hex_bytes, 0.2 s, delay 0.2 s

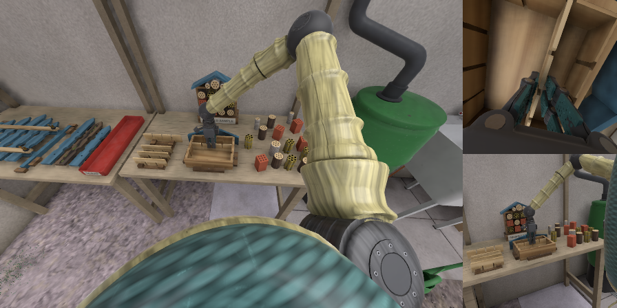R -118 670 651, 0 100 0, 7 0 100, 16. Head -26 49. Camera 736, 0 76 65, 100 0 0

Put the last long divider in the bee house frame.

88E819633800800800C91800800
